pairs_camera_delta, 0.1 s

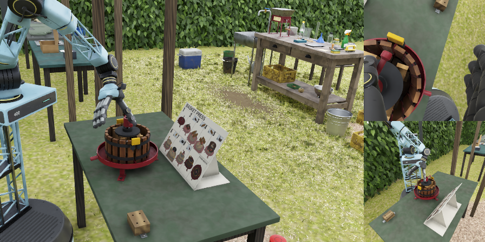R -292 4 1618, 21 96 -21, -70 0 -71, 152, tips 0 -95 175, 30 91 178, 0 91 178, -30 91 178. Base. Camera 909, 6 -92 -38

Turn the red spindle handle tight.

position x=-43 y=+4 z=-11 rotation rx=-0.2 ry=+0.2 rz=+0.0 thumb thumb_x=+0 thumb_y=+2 thumb_z=+1 index index_x=+0 index_y=+0 index_z=+0 middle middle_x=+0 middle_y=+0 middle_z=+0 ring ring_x=+0 ring_y=+0 ring_z=+0 | base forward=+0 left=+0 turn_left=+0.0
